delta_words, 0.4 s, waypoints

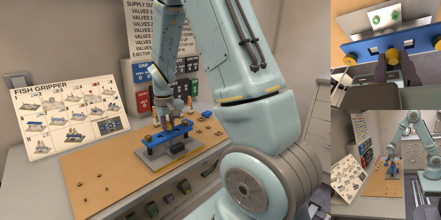R -16 293 571, 1 100 1, 81 -1 58, 25. Base. Camera 410, -2 37 93, 100 6 0

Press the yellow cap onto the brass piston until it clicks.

R down 7 close 10 B500500500
